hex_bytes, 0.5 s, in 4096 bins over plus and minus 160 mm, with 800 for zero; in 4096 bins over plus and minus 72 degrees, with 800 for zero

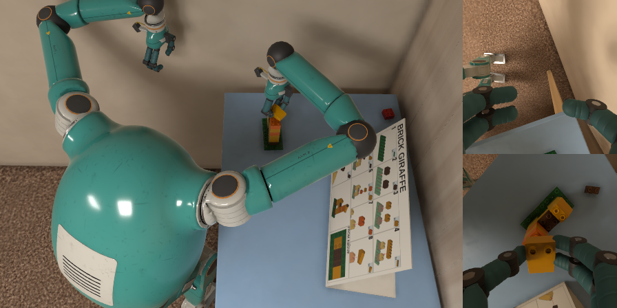R 114 1082 805, 1 100 0, 65 0 76, 25, tips 0 -21 145, 12 22 146, -12 22 146. L -239 1052 981, -1 100 -1, 47 1 88, 45, tips 0 32 129, 12 -30 130, -12 -30 130. Base. Camera 1253, -2 86 51, 100 2 0

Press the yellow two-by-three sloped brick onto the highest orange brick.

74B7877FC800800C13EA6800800800800800800800800800800800800800800800A4B800800800800800800800800800800800800
